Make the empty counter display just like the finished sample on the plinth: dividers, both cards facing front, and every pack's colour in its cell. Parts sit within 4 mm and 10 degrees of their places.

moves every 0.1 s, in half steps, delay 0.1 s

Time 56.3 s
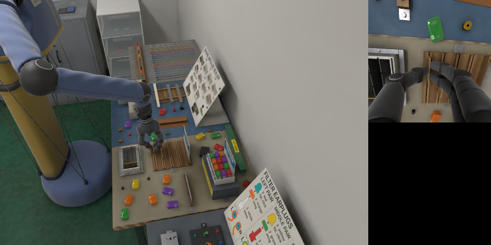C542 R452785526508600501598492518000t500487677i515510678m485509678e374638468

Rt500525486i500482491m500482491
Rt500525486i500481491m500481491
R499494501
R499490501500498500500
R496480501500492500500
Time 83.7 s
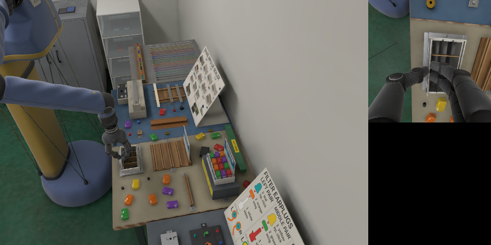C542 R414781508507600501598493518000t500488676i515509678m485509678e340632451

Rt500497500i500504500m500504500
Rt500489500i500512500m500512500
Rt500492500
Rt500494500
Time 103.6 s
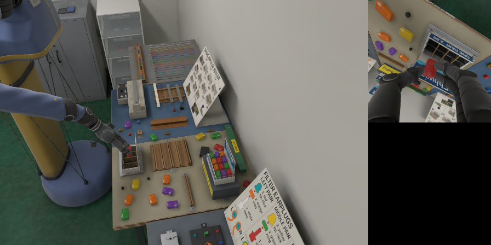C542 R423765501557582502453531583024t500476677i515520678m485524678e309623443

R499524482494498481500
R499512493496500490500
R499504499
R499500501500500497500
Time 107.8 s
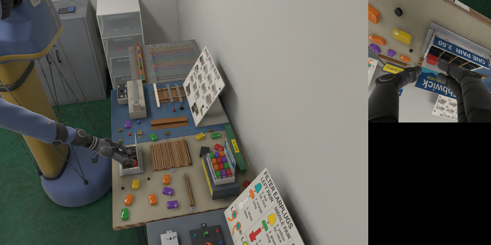C542 R426770497570570516460520590036t500470677i515528678m485529678e307625443

R549416536522514509500
R573430544525512515500
R590446548526508517500
R601462548525506518500
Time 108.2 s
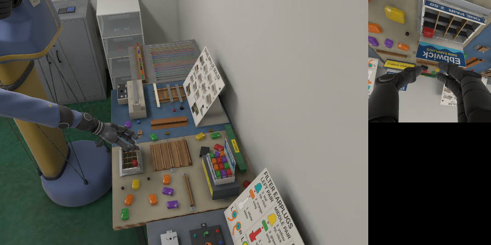C542 R436753504567572521467503594036t500470677i515528678m485529678e306622443

R607472549523504519500e603512515
R608482550520502522500e615516522
R619484553522502524500e634516532
R617494553516504526500
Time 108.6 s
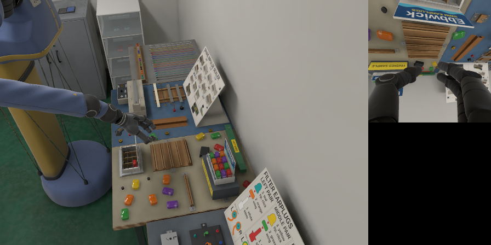C542 R459748514557576532472482594036t500470677i515528678m485529678e325625446

R611500547509504524500
R607506549505504523500
R601510548499506523500
R598512548489510524500e637524578
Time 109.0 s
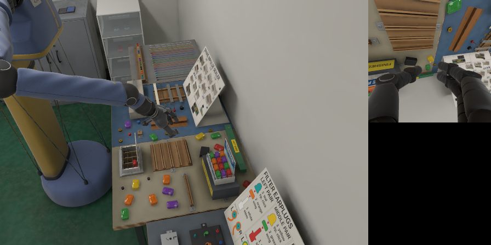C542 R484749525543582538479468592036t500470677i515528678m485529678e355629456

R596514545482510522500e629546588
R587520545477510519500e620558596
R579526542475510517500e617544604
R579526542475508514500e618524614
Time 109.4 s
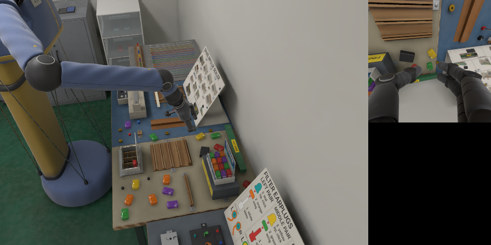C542 R503753533532590530489473596036t500470677i515528678m485529678e382637474

R582532542478506509500e605532618
R582542542481506506500e595542625
R577556540487504504500e583546627
R576562542e574546628
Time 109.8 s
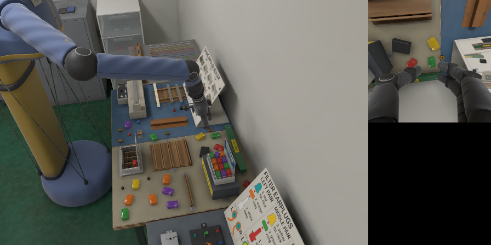C542 R523762543523596513497487599036t500470677i515528678m485529678e405644498

R561562534e557540616
R544556525e544534601
R525540515496500496500
R511522509
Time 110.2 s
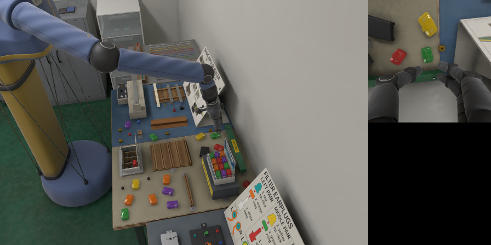C542 R537776550522597511498489599036t500470677i515528678m485529678e418651522

R501508501
hold
hold
hold
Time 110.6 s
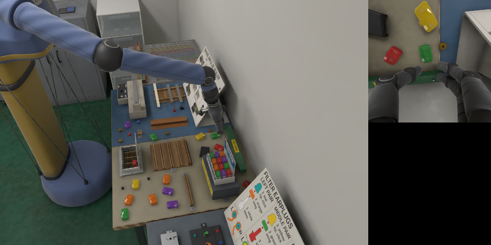C542 R539780551523597510497491600036t500470677i515528678m485529678e419653526

R497510500
R496522498
R494532500
R493534501501502499500
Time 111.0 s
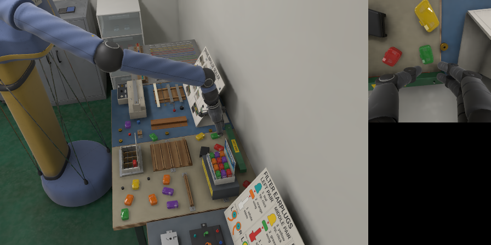C542 R539782551524597510497491600036t500470677i515528678m485529678e419655527

R494528500
R497514500
R496504501
hold
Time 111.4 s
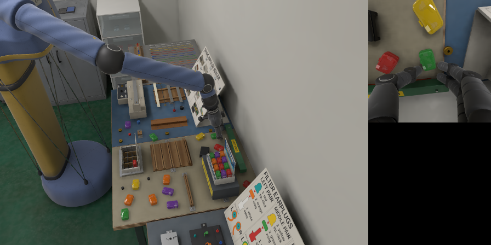C542 R539789551524597510498490599035t500471676i515528678m485529678e419659530

Rt500499501
Rt500498501
Rt500503501i500495500m500495500
Rt500504501i500494500m500494500
Rt500505500m500494500
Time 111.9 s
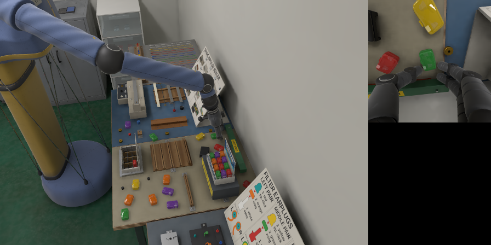C542 R539789550524596510498490600034t500471676i515527678m485528678e419659530

Rt500503499i500498499m500497499
Rt500509497i500494498m500494498
Rt500513496i500490497m500491497
Rt500513496i500489497m500491497
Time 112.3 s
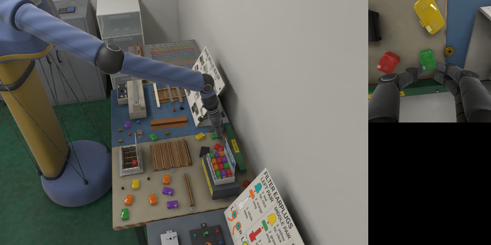C542 R539789550524597510498490600025t500475676i515523678m485522678e419659530

R496496504t500510497
R493490501t500508497i500490497m500498499
R487474495t500505499i500492498m500502501
R482454486t500501500i500495498m500506502
